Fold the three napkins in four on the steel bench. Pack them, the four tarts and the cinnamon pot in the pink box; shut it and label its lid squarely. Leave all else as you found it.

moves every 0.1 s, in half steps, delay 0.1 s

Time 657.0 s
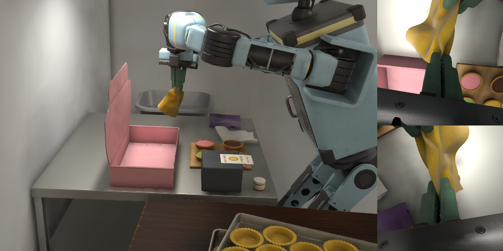C521 R490606631491594467402498520004e531585710 L487601615500600509599501487002e517551539

R497496512517484496500 L506510493513492497500
R498496510515486497500 L504508493511492498500
R498496510513488497500 L504508493509492498500
R496496509511490496500e493476494 L504506493505494497500
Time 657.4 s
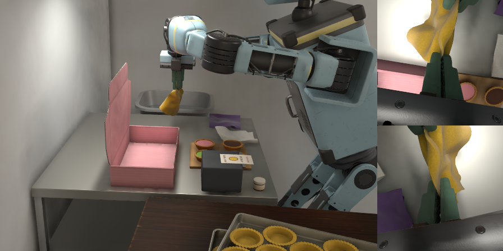C521 R490606632498597475400500508004e528582706 L488602615501598520600501493002e517554533

R496496509509494498500e494474499 L502506492502496498500
Re498484502
R498500508504500501500
hold
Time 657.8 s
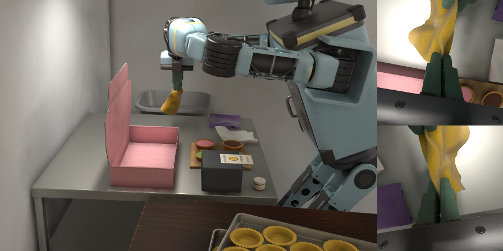C521 R489605632500598478400501505004e528579705 L488602615501597522600500495002e517555532

hold
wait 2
R508504510502500500500 L509508496
R518508512 L521512498498500500500
R524512513 L526516502
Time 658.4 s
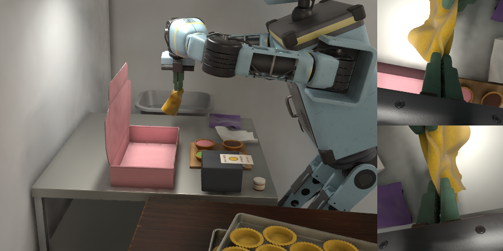C521 R491606633499598478400500504004e528579707 L490603616501597523600500495002e517556531

R526514514500502500500 L528518502
R528518512 L530522504498500500500
R528518512500500500500 L532524505500500500500
R528520512498500500500 L532526505
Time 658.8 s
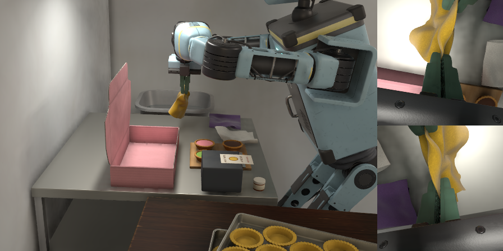C521 R497609634499597477400500505004e530582710 L496606618501597523600500495002e517557530

R526520510 L529526506500500500500
R525522509498500502500 L527526508500500498500
R521520509 L523526505500502498500e500506498
R515520507 L516524503502502500500
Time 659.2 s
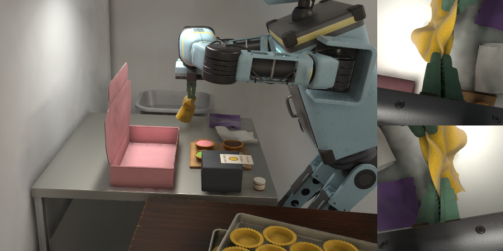C521 R503614635499597475400500504004e534585714 L502611619501597525600500496002e517560530

R507518504498500500500 L510522502
R502520502 L504522501500500498500
R493518503500502498500 L498520500499500496500
R487518501501502496500 L490520498
